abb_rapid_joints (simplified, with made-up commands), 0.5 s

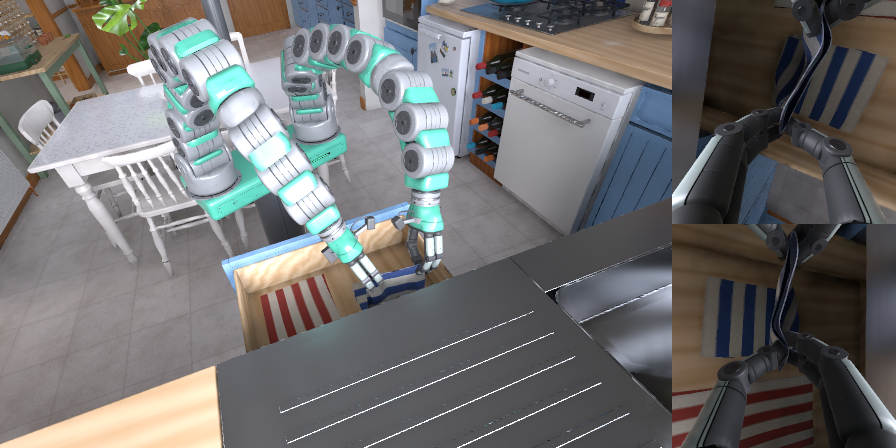R joints -4 12 4 25 23 7 -9, 729 -135 867, 42 24 -87, 89 -29 35, 0, tips 0 -5 146, 12 5 148, -12 6 147. L joints -45 17 24 11 -12 20 -5, 775 -30 868, 22 -30 -93, -95 13 -27, 0, tips 0 6 146, 12 -7 146, -12 -8 148. Camera 1141 -469 1495, -64 41 -65, 62 77 -13
T_ROB_R: MoveAbsJ [-3.6,11.9,4.3,24.8,23.5,7.2,-9.1], v10, fine, tool0;
T_ROB_R: g_MoveTo 0.0;
T_ROB_R: Set_thumb [0.0,-5.2,146.3];
T_ROB_R: Set_index [11.5,5.0,147.9];
T_ROB_R: Set_middle [-11.5,5.9,147.4];
T_ROB_L: MoveAbsJ [-44.6,17.1,23.8,11.5,-11.5,19.5,-4.6], v10, fine, tool0;
T_ROB_L: g_MoveTo 0.0;
T_ROB_L: Set_thumb [0.0,6.3,146.1];
T_ROB_L: Set_index [11.5,-6.6,146.4];
T_ROB_L: Set_middle [-11.5,-7.8,147.7];

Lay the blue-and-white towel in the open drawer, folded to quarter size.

T_ROB_R: MoveAbsJ [-6.2,12.2,7.3,27.2,22.2,4.8,-12.1], v200, fine, tool0;
T_ROB_R: Set_thumb [0.0,22.8,128.8];
T_ROB_R: Set_index [11.5,-18.8,134.8];
T_ROB_R: Set_middle [-11.5,-15.9,135.6];
T_ROB_L: MoveAbsJ [-40.7,16.0,24.5,15.7,-17.1,16.6,-3.1], v200, fine, tool0;
T_ROB_L: Set_thumb [0.0,-22.4,128.3];
T_ROB_L: Set_index [11.5,13.5,135.3];
T_ROB_L: Set_middle [-11.5,15.8,134.6];
